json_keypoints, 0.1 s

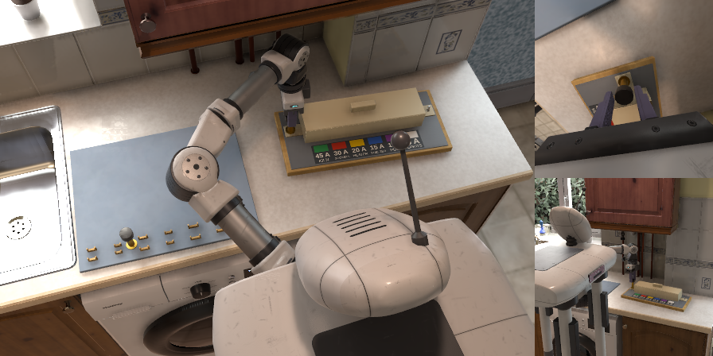R 757 -105 95, -2 -2 -100, 98 -19 -1, 35. Base. Camera -58 200 1252, 49 -14 -86, -30 -95 -1
{"arm": {"points": [758.8, -102.5, 215.4, 729.6, -99.6, 95.8, 783.9, -110.2, 95.1]}, "base": [0.0, 0.0, 0.000]}

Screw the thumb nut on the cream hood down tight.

{"arm": {"points": [759.4, -103.3, 216.4, 747.8, -100.3, 96.6, 765.8, -109.7, 96.3]}}
